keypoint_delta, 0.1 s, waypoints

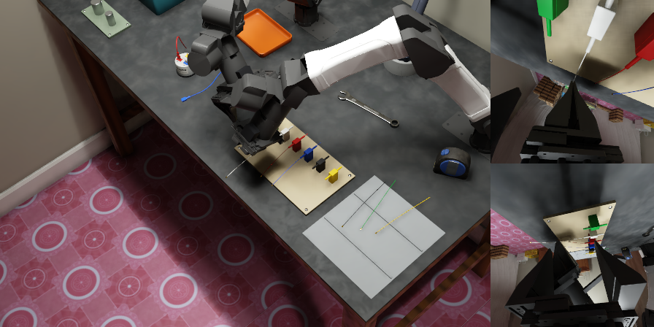R -90 1042 908, 36 82 -45, 78 0 62, 75. L -78 1088 828, -51 85 -12, 62 26 -74, 1. Camera 1933, -7 81 59, 100 9 0

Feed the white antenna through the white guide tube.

R499500499501500500501500500 L500499502496498500502501494
